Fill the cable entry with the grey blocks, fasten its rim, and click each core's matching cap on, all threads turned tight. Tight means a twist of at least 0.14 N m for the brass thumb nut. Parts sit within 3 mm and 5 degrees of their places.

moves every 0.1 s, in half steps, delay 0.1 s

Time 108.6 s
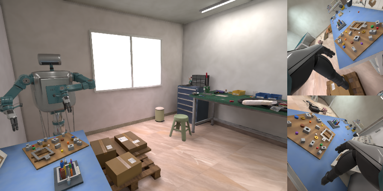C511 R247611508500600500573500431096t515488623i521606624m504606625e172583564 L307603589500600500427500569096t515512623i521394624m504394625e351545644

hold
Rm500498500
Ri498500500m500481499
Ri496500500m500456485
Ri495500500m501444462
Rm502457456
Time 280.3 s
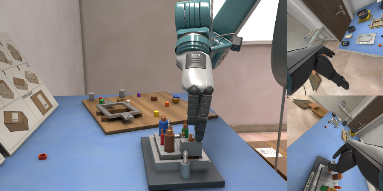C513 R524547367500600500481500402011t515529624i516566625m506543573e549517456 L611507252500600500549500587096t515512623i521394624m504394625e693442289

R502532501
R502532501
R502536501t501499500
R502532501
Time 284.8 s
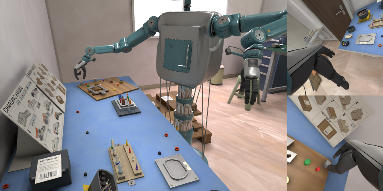C523 R370621628501600500412500452017t515524625i515569625m506543574e460562648 L594577430500600500523500597096t515512623i521394624m504394625e663512489

R501502497500500500500
hold
R500500500
hold
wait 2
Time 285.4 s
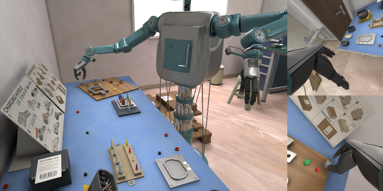C523 R370621628500600500412500452017t515524625i515569625m506543574e460562648 L594577430500600500523500597096t515512623i521394624m504394625e663512489

R500514500
R502530499
R502536499
R500532500
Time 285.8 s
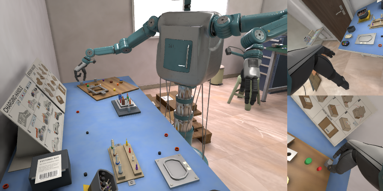C523 R370625628500600500412500452017t515524625i515569625m506543574e460563647 L594577430500600500523500597096t515512623i521394624m504394625e663512489

R500518500
hold
hold
R500500500t500504500i500498500
Rt500506500i500496500
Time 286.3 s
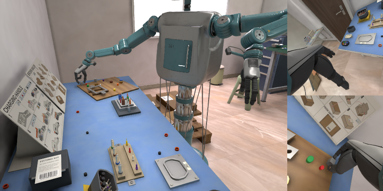C523 R370628628500600500412500452017t515524625i515569625m506543574e459564644 L594577430500600500523500597096t515512623i521394624m504394625e663512489

Rt500506500
Rt500505500i500496500
Rt500505500i500496500
Rt500505500i501496500
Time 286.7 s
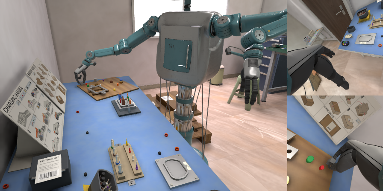C523 R370628628500600500412500452008t515531625i515565625m506543574e459564644 L594577430500600500523500597096t515512623i521394624m504394625e663512489

Rt500505500i501495500
Rt500502499i500498499
Rt500506498i500494498m500500498
Rt501508497i501492497m500500497
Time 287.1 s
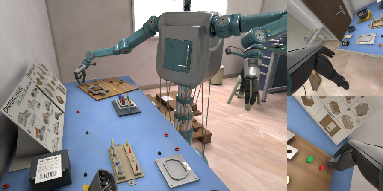C523 R370628628500600500412500452006t515532625i515563625m506543574e459564644 L594577430500600500523500597096t515512623i521394624m504394625e663512489

hold
Rt500508497i501492498m500500497
Rm500500497
Rm500500497
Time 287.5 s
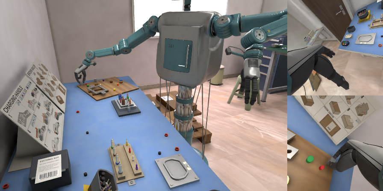C523 R370628628500600500412500452005t515533624i515562625m506543571e459564644 L594577430500600500523500597096t515512623i521394624m504394625e663512489

Rt501508498m500500497
hold
Rm500500497
R500496500
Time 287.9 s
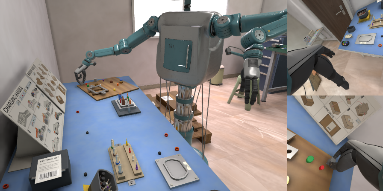C523 R370628628500600500412500452005t515533624i515562625m506543568e459564644 L594577430500600500523500597096t515512623i521394624m504394625e663512489

R500486500m500500497
R500466500
R505446497
R528434474500492500500m500501498
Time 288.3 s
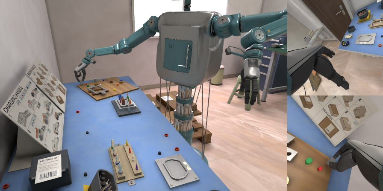C523 R370623627500600500412500452005t515533624i515562625m507543565e460563646 L594577430500600500523500597096t515512623i521394624m504394625e663512489

R557436448500482500500
R581456427500472500500
R595476415499464498500
R600488409499458498500
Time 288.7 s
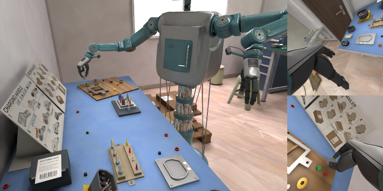C523 R383612616499600501421500439005t515533624i515562625m507544563e466563657 L594577430500600500523500597096t515512623i521394624m504394625e663512489

R600490409499456498500
R600490409499452498500
R599490407499450498500
R601492406499448498500
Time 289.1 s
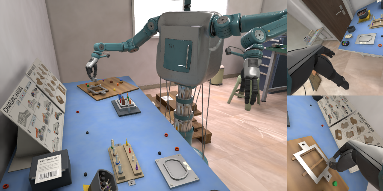C523 R405609597499600501445500417005t515533624i515562625m507544563e472565662 L594577430500600500523500597096t515512623i521394624m504394625e663512489

R599490407499446498500
R599490407499446498500
R599490407499446498500
R599490407498448497500e482520455
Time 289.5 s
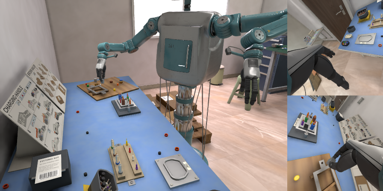C523 R423608580499600501475501403005t515533624i515562625m507544563e471566659 L594577430500600500523500597096t515512623i521394624m504394625e663512489

R599488407497450499500e484526443
R599488407497454499500e484530433
R598490408499458498500
R595492412499464498500
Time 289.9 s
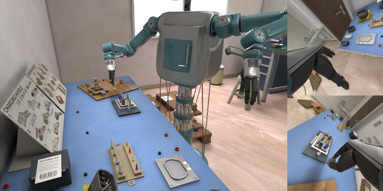C523 R448605558500600500515500401005t515533624i515562625m507544563e467571648 L594577430500600500523500597096t515512623i521394624m504394625e663512489

R586496421499470498500
R560512446500480500500
R532526469500490500500
R514522488499496498500
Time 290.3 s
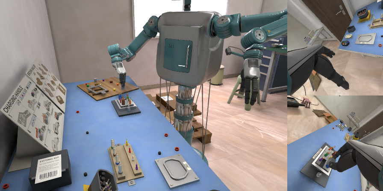C523 R463606543500600501534501406005t515533624i515562625m507544563e466576633 L594577430500600500523500597096t515512623i521394624m504394625e663512489

R503510498
hold
hold
hold
hold
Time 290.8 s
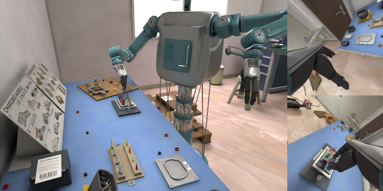C523 R464608543500600500535500406005t515533624i515562625m507544563e467578631 L594577430500600500523500597096t515512623i521394624m504394625e663512489

hold
R497500502498498501500
R497504502
R497512502
R498520501
R500526500
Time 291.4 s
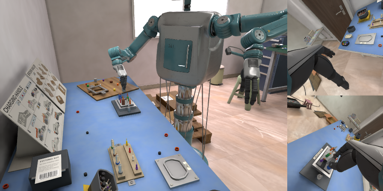C523 R464609543500600499536499407005t515533624i515562625m507544563e467578632 L594577430500600500523500597096t515512623i521394624m504394625e663512489

R502530499
R500530500
R500528500
R500526500
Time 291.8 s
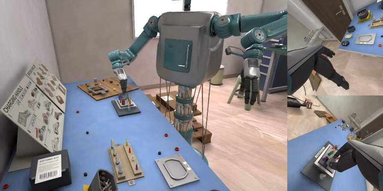C523 R464615543500600499536500407005t515533624i515562625m507544563e469579633 L594577430500600500523500597096t515512623i521394624m504394625e663512489

R500524500
R500514500
hold
hold
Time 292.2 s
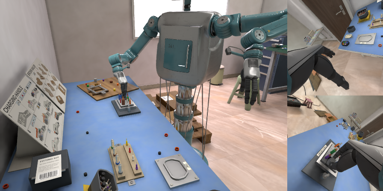C523 R464620543500600499536499407005t515533624i515562625m507544563e470580633 L594577430500600500523500597096t515512623i521394624m504394625e663512489

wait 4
R500500500499502498500
R500500500498502497500
R500502500
R500504500
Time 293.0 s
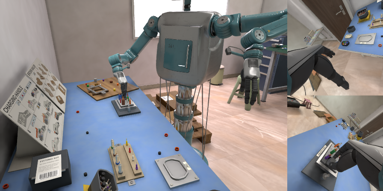C523 R464620543501600498535498406005t515533624i515562625m507544563e470580633 L594577430500600500523500597096t515512623i521394624m504394625e663512489

R501506502
R501508502
R500512500
R500518500
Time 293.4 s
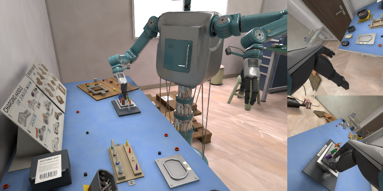C523 R464622543501600498535498406005t515533624i515562625m507544563e471581633 L594577430500600500523500597096t515512623i521394624m504394625e663512489

R500520500
R500520500
R500512500
hold
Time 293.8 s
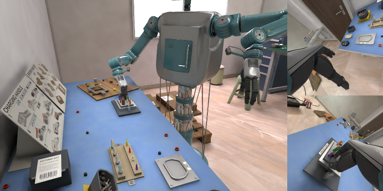C523 R464626543502600499535498406005t515533624i515562625m507544563e472581633 L594577430500600500523500597096t515512623i521394624m504394625e663512489

R500500500
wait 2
Rt501504499i501496499
Rt499500500i500499500
Rt500499500i500501500
Rt500498500i500502500
Rt500498500i500502500
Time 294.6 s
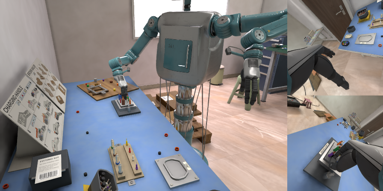C523 R464626543501600498535498406007t515532624i515563625m507544563e472582633 L594577430500600500523500597096t515512623i521394624m504394625e663512489

hold
Rt500498500m500500502
Rt500498500m500499506
Rt500498500m500498505
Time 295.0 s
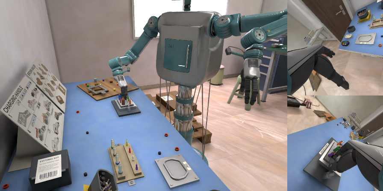C523 R464626543501600498535498406010t515530624i515565625m507544563e472582633 L594577430500600500523500597096t515512623i521394624m504394625e663512489

Rm500499506
Rm500501504
R500498500m500501504
R500488500m500501503
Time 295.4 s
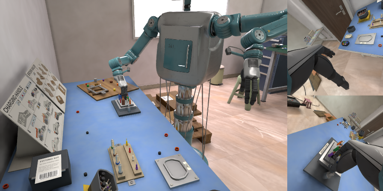C523 R464626543501600498535498406011t515529624i515566625m507543569e472582633 L594577430500600500523500597096t515512623i521394624m504394625e663512489

R500472500
R500462500501502502500m499500502
R500460500e493496497
R500460500501500502500
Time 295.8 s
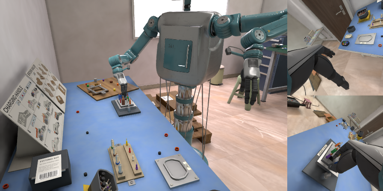C523 R464621543501600499534498406011t515529624i515566625m507544573e470580634 L594577430500600500523500597096t515512623i521394624m504394625e663512489

R500460500m500500501
R498470501
R500486500502500499500
hold
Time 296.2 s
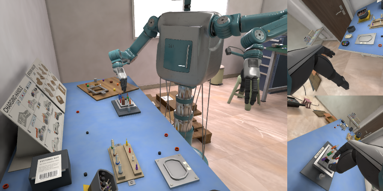C523 R464613543500600499534499406011t515529624i515566625m506543574e469579633 L594577430500600500523500597096t515512623i521394624m504394625e663512489

hold
R500500500
R494492509t500496500i500504500
R483480526500502500500
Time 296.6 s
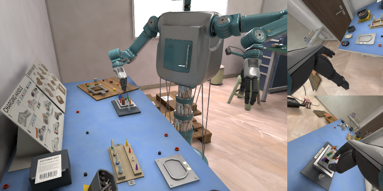C523 R464612543500600500534500406011t515529624i515566625m506543574e468579632 L594577430500600500523500597096t515512623i521394624m504394625e663512489

R463480553500506500500
R443492584500510500500
R429502605500512500500
R422506614500516500500e513452592
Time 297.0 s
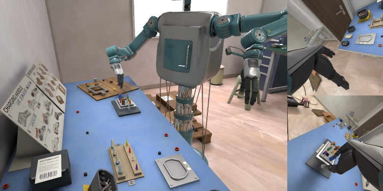C523 R456609554500600499530499405017t515525624i516569625m506544574e467574643 L594577430500600500523500597096t515512623i521394624m504394625e663512489

R421506615501518502500e521454585
R422508617503520501500e523458574
R422508617502522499500e526466560
R421508615500522500500
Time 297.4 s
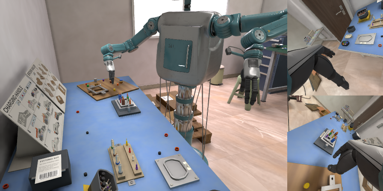C523 R439611578500600500518500402017t515525624i516569626m506544574e471564661 L594577430499600500523500597096t515512623i521394624m504394625e663512489

R421508615501522502500
R421508615503522501500
R421508615503522501500
R422508617502522499500
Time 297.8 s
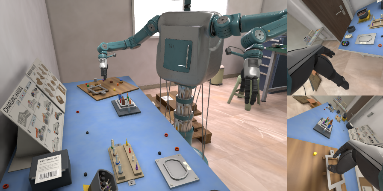C523 R422612603500600499502499400017t515525624i516569626m506544574e476560669 L594577430499600500523500597096t515512623i521394624m504394625e663512489

R422510617502522499500
R421510615503520501500
R424510609503516501500
R433512598503514501500
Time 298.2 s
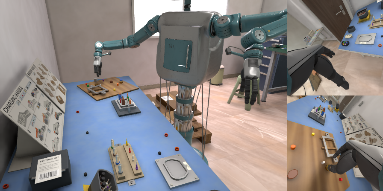C523 R405613628500600499486499401017t515525624i516569626m506544574e473558669 L594577430500600500523500597096t515512623i521394624m504394625e663512489

R442516582503512501500
R462532554
R480542528502504499500
R494530509
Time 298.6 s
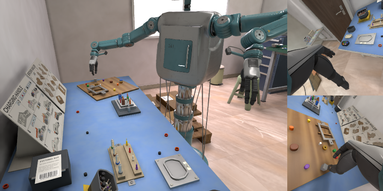C523 R393617646500600499478499402017t515525624i516569626m506544574e463554660 L594577430500600500523500597096t515512623i521394624m504394625e663512489

R498510501
hold
hold
hold
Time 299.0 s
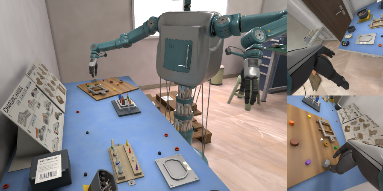C523 R392621647500600500477500403017t515525624i516569626m506544574e460554656 L594577430500600500523500597096t515512623i521394624m504394625e663512489

hold
hold
R499516498
R499532498499498503500
R501536497
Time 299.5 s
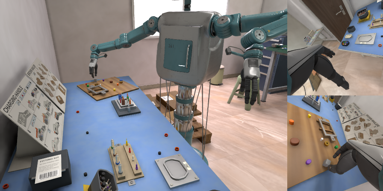C523 R392623647500600500477500403017t515525624i516569626m506544574e459555655 L594577430500600500523500597096t515512623i521394624m504394625e663512489

R503530498
R503518498e474490469
Re480488477
hold
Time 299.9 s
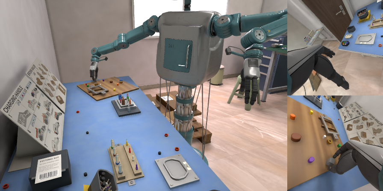C523 R393628646499600499478499402017t515525624i516569626m506544574e456554649 L594576430500600500523500597096t515512623i521394624m504394625e663511489

R500502500502500499500
Re497502502
hold
hold
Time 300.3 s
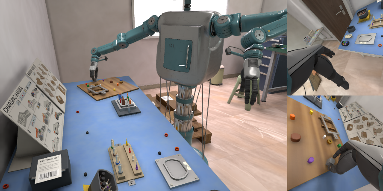C523 R393629646500600500478500402017t515525624i516569626m506544574e455554648 L594577430500600500523500597096t515512623i521394624m504394625e663511489

hold
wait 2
Rt500505500i499495500
hold
Rt500505500i500494500
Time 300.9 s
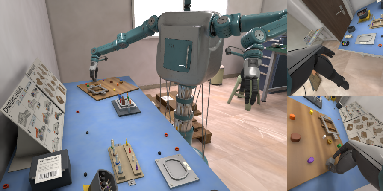C523 R393629646500600500478500402014t515527624i515567626m506544574e455554648 L594577430500600500523500597096t515512623i521394624m504394625e663511489

Rt500504500i500494500
Rt500504500i501494500
Rt500504500i501494500
Rt500501499i500497499
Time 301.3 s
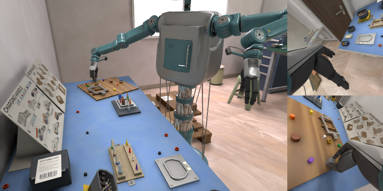C523 R393628646500600500478500402007t515531625i515562626m506544574e455554648 L594577430500600500523500597096t515512623i521394624m504394625e663511489

Rt501505498i501493497m500500498
Rt501508497i501491496m500500497
Rt501509498i501492498
Rm500500497
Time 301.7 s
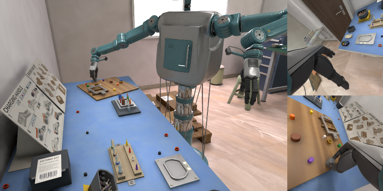C523 R393629646500600500478500402006t515530624i516560625m506544572e455554648 L594577430500600500523500597096t515512623i521394624m504394625e663511489

Rm500500497
Rm500500497
Ri501492497m500500497
hold
Rm500500497
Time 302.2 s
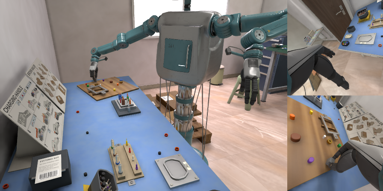C523 R393629646500600500478500402006t515531624i515560626m506544569e455554648 L594577430500600500523500597096t515512623i521394624m504394625e663511489

R500496500
R498492501m500500497
R498480504
R498462504m500500497
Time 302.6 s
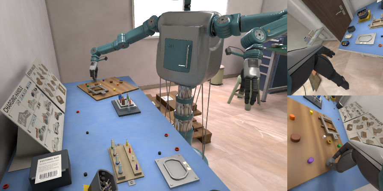C523 R393628646500600500478500402006t515531624i516560625m506544566e456554649 L594577430500600500523500597096t515512623i521394624m504394625e663511489

R504450495e533496560
R517452474499498498500e544500562
R527458458499496498500e547506555
R533460452498494501500
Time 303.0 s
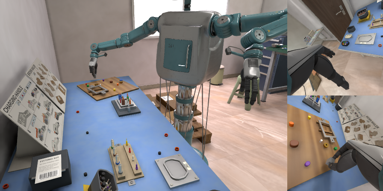C523 R394619644500600500478500402006t515531624i516560625m506544563e463554660 L594577430500600500523500597096t515512623i521394624m504394625e663511489

R547468430498492501500
R564480405499490498500
R574488388499486498500
R575488382498484501500
